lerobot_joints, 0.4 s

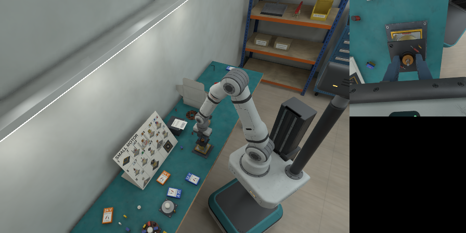R joints 69 22 137 1 22 83, 189 -328 120, 0 1 -100, -46 89 0, 31. Torso joints 545. Base. Camera 652 353 1273, -26 -62 -74, -86 50 -11
{"j1.pos": 68.7, "j2.pos": 21.6, "j3.pos": 136.8, "j4.pos": 0.9, "j5.pos": 21.8, "j6.pos": 82.9, "grip.pos": 28, "t1.pos": 544.9, "forward.pos": 0.0, "left.pos": 0.0, "turn_left.pos": 0.0}

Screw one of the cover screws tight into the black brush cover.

{"j1.pos": 69.0, "j2.pos": 17.6, "j3.pos": 135.9, "j4.pos": 0.7, "j5.pos": 26.8, "j6.pos": 81.3, "grip.pos": 28, "t1.pos": 544.9, "forward.pos": 0.0, "left.pos": 0.0, "turn_left.pos": 0.0}
